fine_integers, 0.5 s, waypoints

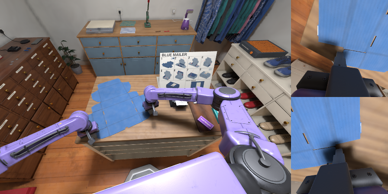R 486 -157 872, 2 -1 -100, 17 -98 1, 0. L 418 219 872, 0 0 -100, 18 -98 0, 0. Base. Head -16 52. Camera 123 -21 1537, 59 -17 -79, -27 -96 0
48559,-15743,87230,31175,2749,234,0,41760,21856,87208,-31266,-2827,-69,0,0,0,0,-2743,9068

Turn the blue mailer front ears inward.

40840,-14180,87220,31419,122,3,0,40493,23424,87099,-31444,-146,-29,0,1,0,-4,-2738,9069
